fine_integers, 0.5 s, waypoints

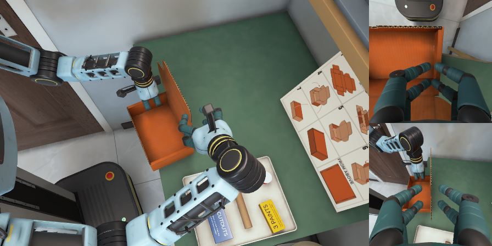R 533 -137 292, -2 81 -59, 100 2 -2, 30, tips 19 -23 131, 19 23 131, -19 23 131, -19 -23 131. L 461 91 81, 0 3 -100, -1 100 3, 5, tips 19 15 127, 19 -7 126, -19 -6 127, -19 9 127. Base. Camera 410 -406 901, 14 41 -90, 92 -40 -4
53347,-13668,29176,-16432,-16498,-8164,3017,1856,-2327,13076,1857,2310,13093,-1857,2259,13133,-1857,-2318,13098,46129,9108,8068,88,-31397,-405,507,1855,1454,12690,1857,-673,12640,-1857,-599,12657,-1857,928,12666,0,0,0

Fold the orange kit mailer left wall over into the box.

53669,-13878,29058,-16427,-16461,-8138,3009,1856,-2330,13072,1857,2319,13087,-1857,2293,13141,-1857,-2270,13091,45709,8940,9312,73,-31809,148,3212,1855,2490,13155,1857,-2318,13110,-1857,-2329,13142,-1857,2326,13150,13,-36,-14
